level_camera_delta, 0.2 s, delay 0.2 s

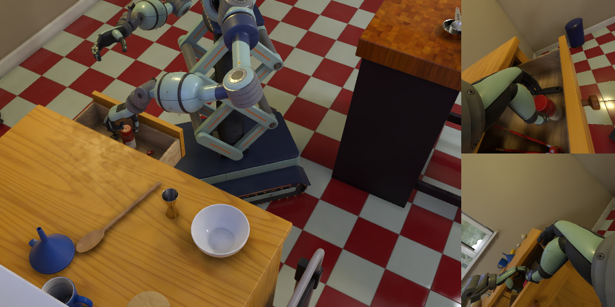R -416 1160 1433, 27 1 -96, -96 -3 -27, 75, tips 15 2 124, 21 92 125, 3 92 125, -12 92 121. L -349 1265 1157, 0 100 1, 100 0 -7, 55, tips 15 -11 124, 24 -81 125, 6 -81 126, -10 -41 65. Camera 2081, 0 77 64, 100 0 0

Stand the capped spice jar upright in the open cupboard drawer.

R500500500500500500499t500500500i500500500m500500500r500501500 L503447502500500499499t500500500i500500500m500500500r500500501
